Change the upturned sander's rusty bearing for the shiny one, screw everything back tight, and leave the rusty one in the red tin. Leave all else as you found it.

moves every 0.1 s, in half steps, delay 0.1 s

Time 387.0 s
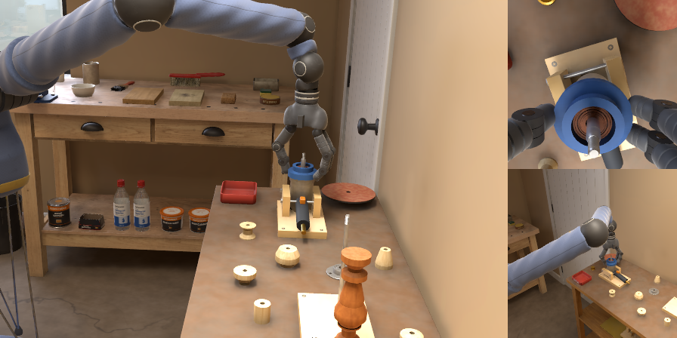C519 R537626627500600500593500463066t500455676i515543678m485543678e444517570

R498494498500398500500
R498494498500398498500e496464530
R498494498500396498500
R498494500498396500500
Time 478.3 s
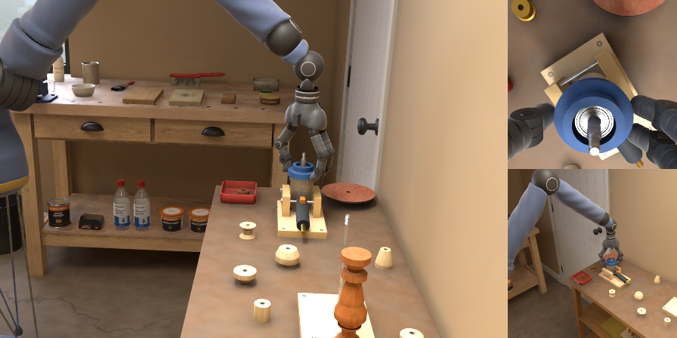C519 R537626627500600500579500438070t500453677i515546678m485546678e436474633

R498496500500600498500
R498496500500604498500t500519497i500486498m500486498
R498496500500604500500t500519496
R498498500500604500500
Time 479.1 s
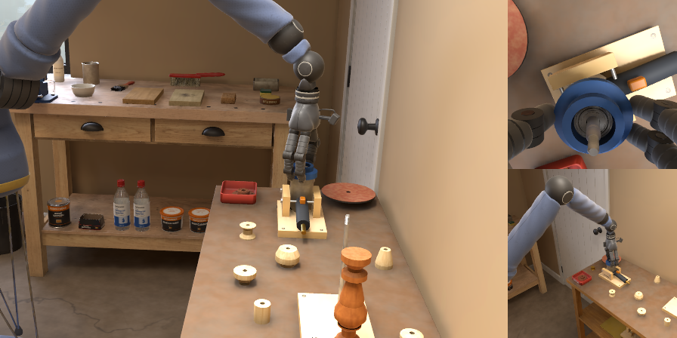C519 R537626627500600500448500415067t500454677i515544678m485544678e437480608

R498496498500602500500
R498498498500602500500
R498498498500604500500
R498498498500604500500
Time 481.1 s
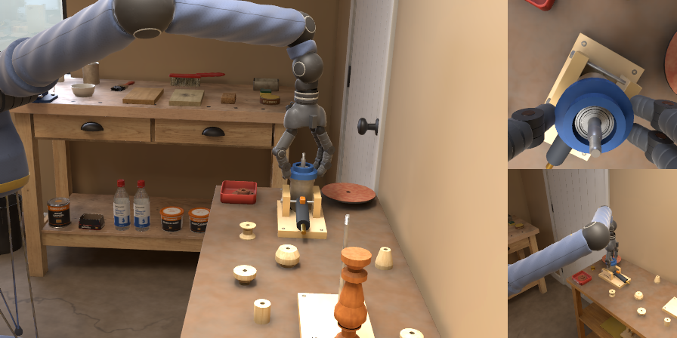C519 R537626627500600500592500540067t500455676i515545678m485544678e445523567

R498496502502588500500e505502507
R498496502502572500500e497462524
R498496502500554500500e496450530
R498496500500542500500e497462524
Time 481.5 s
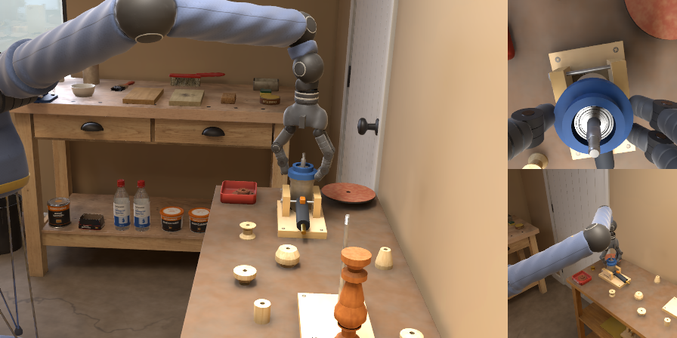C519 R537626627500600500595500469066t500455676i515544678m485544678e445522568

R496496497500528500500
R495496495500516498500e501498504
R496496497500500500500e506506503
R496496497
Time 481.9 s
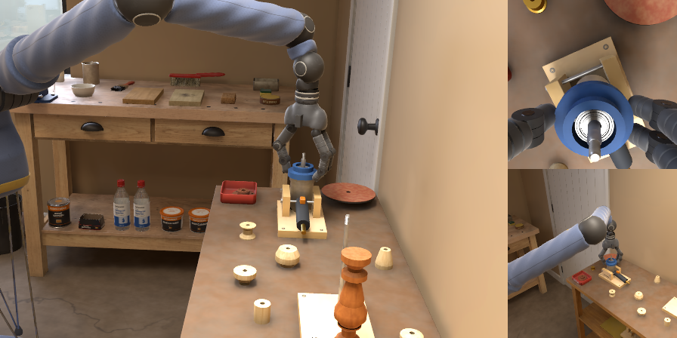C519 R537626628500600500588500452067t500455676i515543678m485545678e444516571

hold
hold
hold
R497496495500512500500e503496508
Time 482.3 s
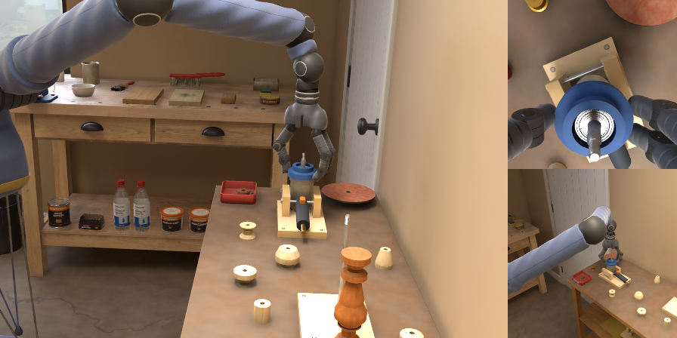C519 R537626628500600500589500454067t500455676i515543678m485545678e444516571

R497494495500522500500
R497494495500522498500e515556476
R495494493500520500500m500483497e524600457
R495494491e524580475
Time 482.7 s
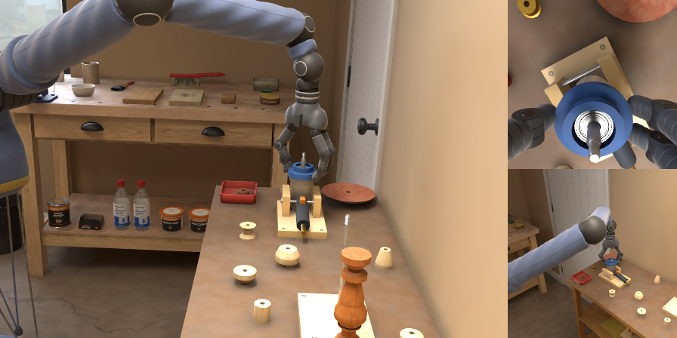C519 R537626628500600500585500447066t500455676i515543678m485545678e445519569

R497494494
hold
R496494497498504500500t500519497i500489498m500486498
hold
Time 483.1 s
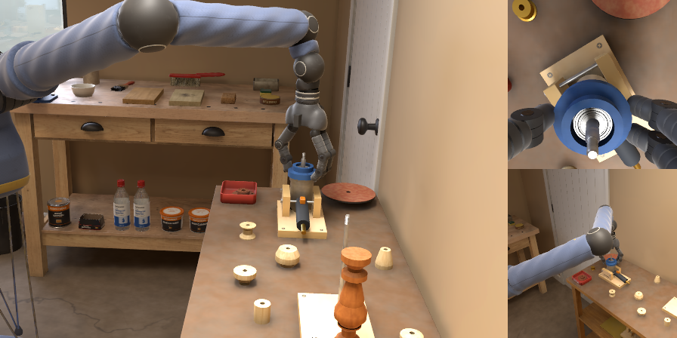C519 R537626628500600500581501442067t500454676i515543678m485544678e447528566

hold
R496496499500500500500
hold
hold
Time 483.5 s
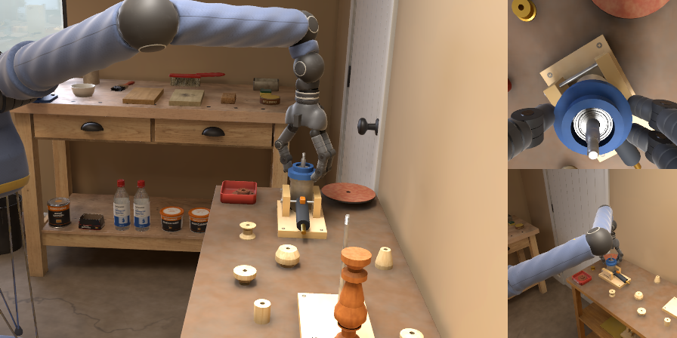C519 R537626628500600500581500442067t500454676i515543678m485544678e447528566

hold
R496496499500500500500
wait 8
R496494497500502500500t500510499i500493499m500492499
R496494497500504500500t500501500i500499500m500499500
R498494498t500499500i500501500m500501500
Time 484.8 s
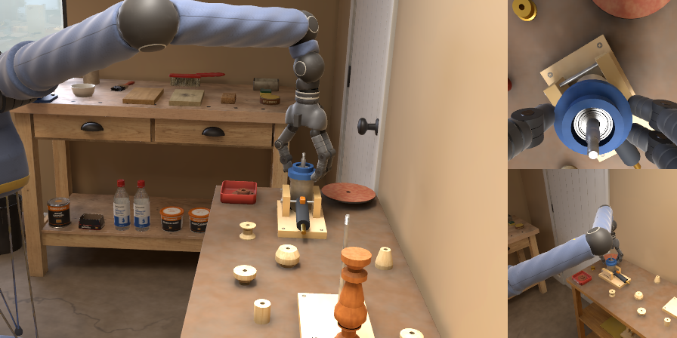C519 R537626628500600500581501442067t500454677i515543678m485545678e447528566

Rt500498500i500503500m500503500
R496494497t500497500i500504500m500504500
R496490499500498500500t500494500i500508500m500507500e501490508
R496472499500488500500t500484500i500516500m500514500e495460520
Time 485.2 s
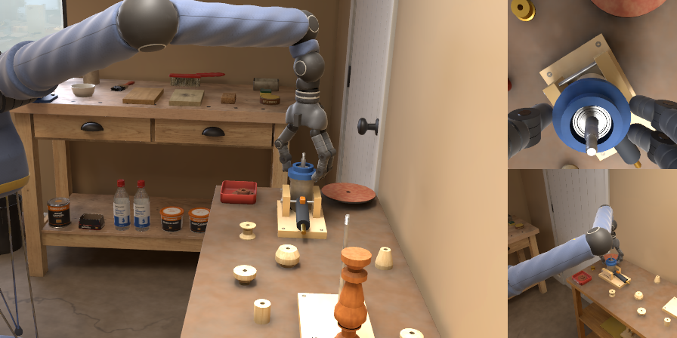C519 R537626627499600500581501441074t500450677i515546678m485548678e447528566

R498450500500476500500t500478500i500522500m500521500e488438529
R496422501500462498500t500475500i500526500m500526500e480430529
R496406499499454494500t500474500i500526500m500526500e472430524
R496404499497458481500t500481500i500519500m500519500e451422505
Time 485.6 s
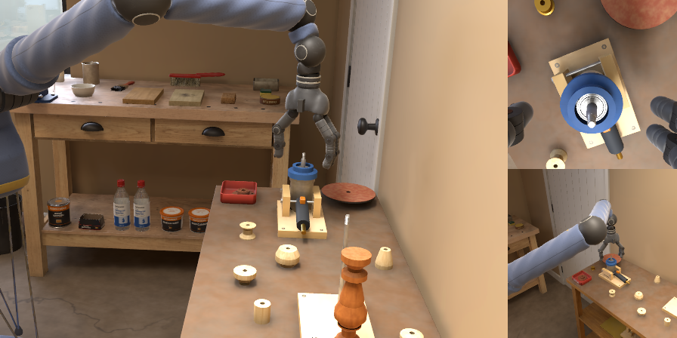C519 R537614627500600500591500460123t500426677i515571679m485572679e443515570

R494412501496468471500i500514499m500514499e436432483
R492418503497474465500t500493499i500508499m500508499e434456467
R497422508495472465500
R502422512489466464500t500498500i500502500
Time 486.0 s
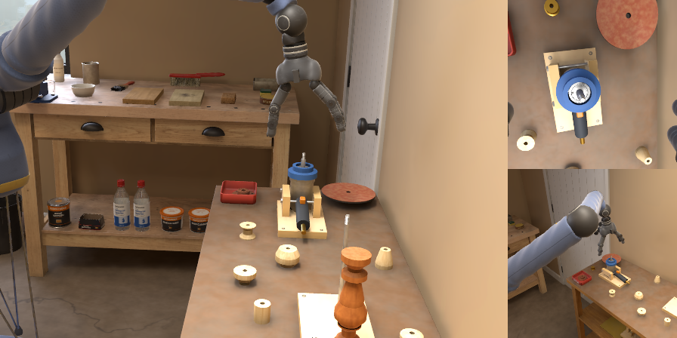C519 R537598628518598499596482481152t500410677i515589678m485589678e430500568

R509424523485460464500e463490475
R522440543478448467500e487496490
R536466560474436472500e508494513
R541512566466428481500
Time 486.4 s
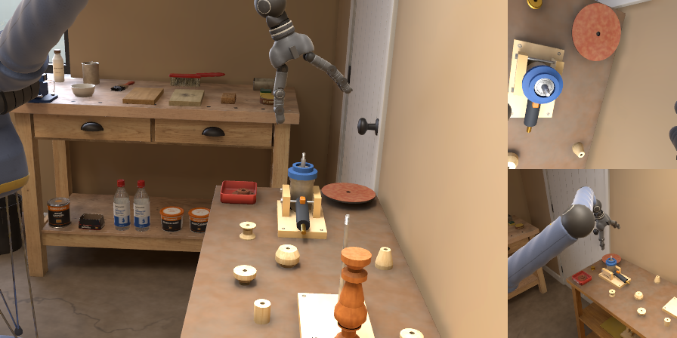C519 R542582635546589499587456521152t500408677i515591678m485591678e421496563

R538552564461424489500
R535578553460424494500
R530588545462426499500e549516539
R523592538464432499500e549518539
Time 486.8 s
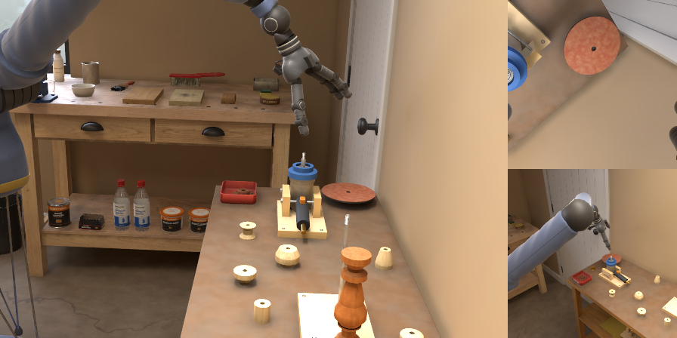C519 R551594648551586501557465574152t500408677i515591678m485591678e428495572

R519594535468438498500e550524535
R518598531472446496500e550532529
R516598527477454495500e551538525
R511590522483466494500e546540519
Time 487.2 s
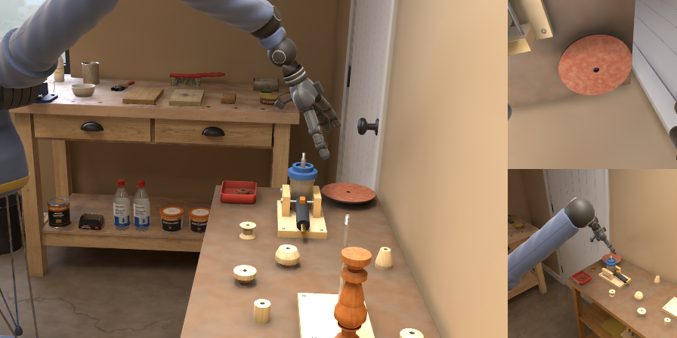C519 R556615655551586503518485597152t500408677i515591678m485591678e437497581

R508576517489476492500e540540514
R505556511493484493500
R501536506495490495500
R498518502
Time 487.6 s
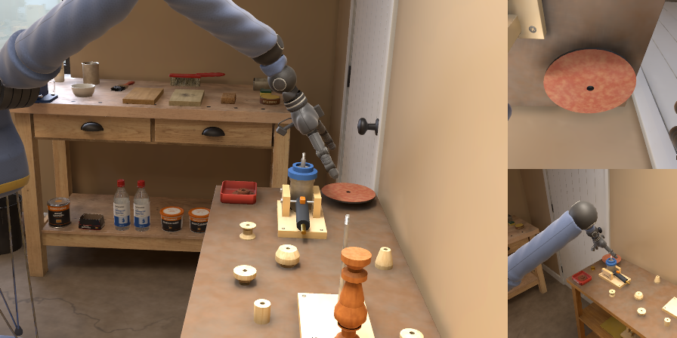C519 R559630659554584505501494600152t500408677i515591678m485591678e445503585

R498504502500498498500
hold
R496496499
R498498500500500502500
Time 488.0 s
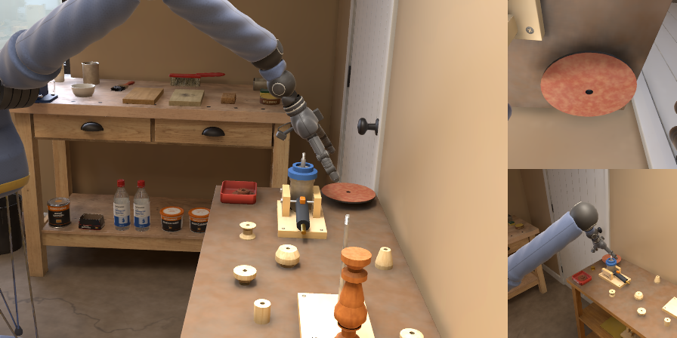C519 R559631659555583505499495600152t500408677i515591678m485591678e446504585

R512506500499500508500
R528514500498500516500
R540516502496500526500
R540512502498500532500e550532560
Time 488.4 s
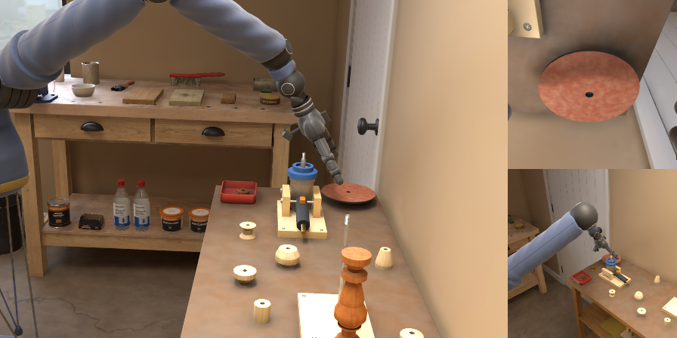C519 R562633659550587504499495600152t500408677i515591678m485591678e449506588

R534506503497500534500e550532564
R526506500498500532500
R522508501496500528500
R518514501496500526500
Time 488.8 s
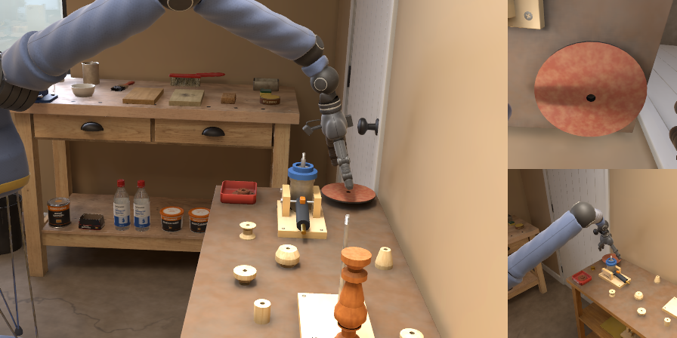C519 R569637659527596503501497600152t500408677i515591678m485591678e458511601

R516518500496500526500
R514528500498500526500
R512536502499500524500
R504542499498500516500
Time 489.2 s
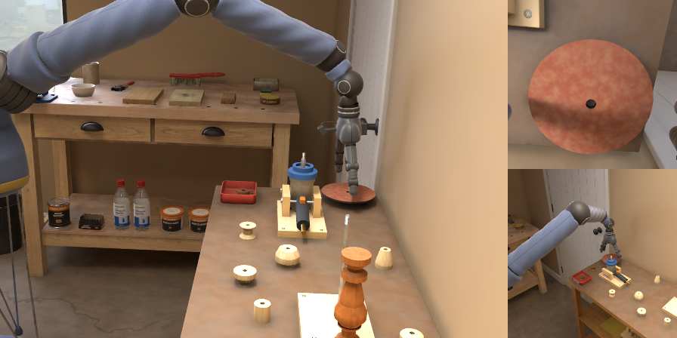C519 R573643659505600501501499600152t500408677i515591678m485591678e466515619

R500538502
R496530499
R496520497
R496508499500500500500
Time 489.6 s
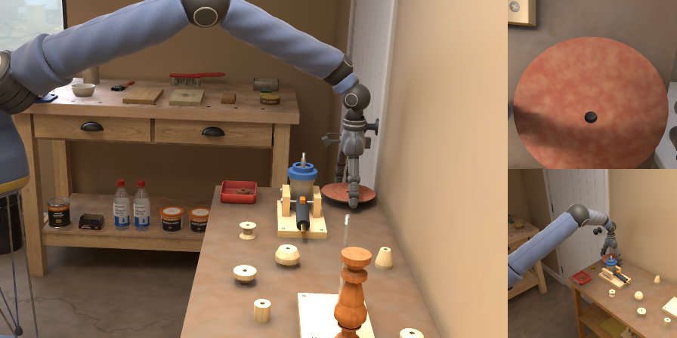C519 R574651659500600500501500600152t500408677i515591678m485591678e471522626

hold
hold
hold
hold
Ri500499500m500498500
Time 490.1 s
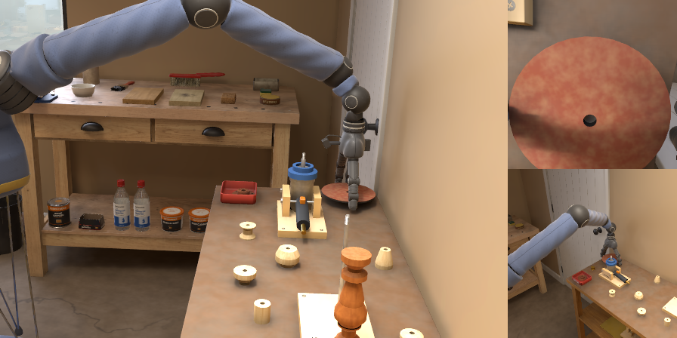C519 R574653659500600500501500600152t500408677i515591678m485591678e471523626

Rt500505499i500495500m500494500
Rt500505500i500495500
Ri500495500m500495500
Rt500498500i500495500m500495500
Rt500497500i500495500m500495500
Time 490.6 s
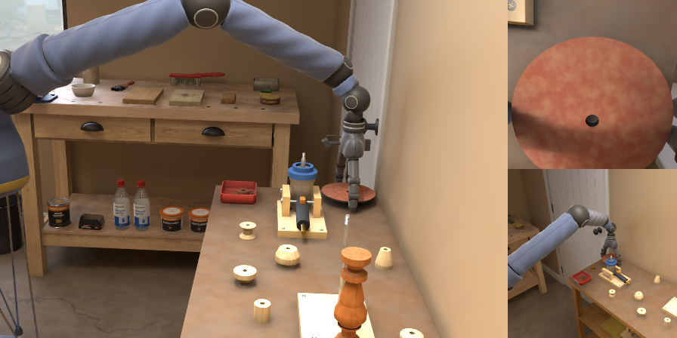C519 R574653659500600500501500600149t500413677i515585678m485585678e471523626

Ri500495500m500498500
Ri500496500m500501500
Ri500495500
Rt500506502i500498501m500496501
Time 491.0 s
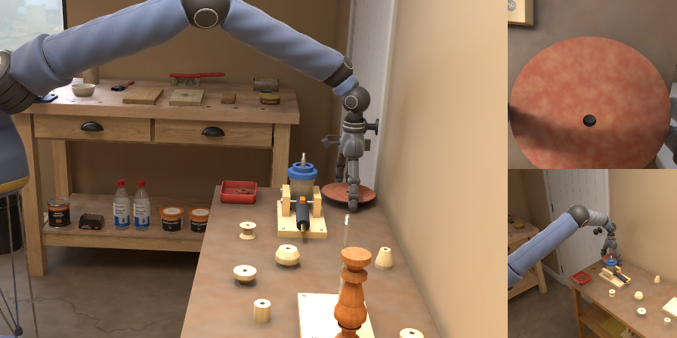C519 R574652659500600500501500600149t500409677i515580678m485581678e471523626

Rt500512504i500494502m500490502
Rt500518505i500489503m500485503
Ri500486503
R498484500t500516504
